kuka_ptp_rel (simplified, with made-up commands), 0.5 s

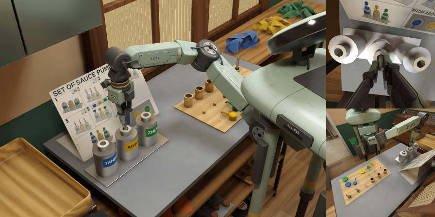R joints -7 118 -80 82 -63 102 69, 535 424 188, 0 0 -100, 43 -90 0, 9. Torso joints 609. Base. Camera -486 831 1042, 70 -39 -60, -50 -86 -3

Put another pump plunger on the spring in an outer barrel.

PTP_REL {A1 0.04, A2 0.02, A3 0.02, A4 0.07, A5 -0.03, A6 -0.03, A7 0.04}
GRIP(23.8)
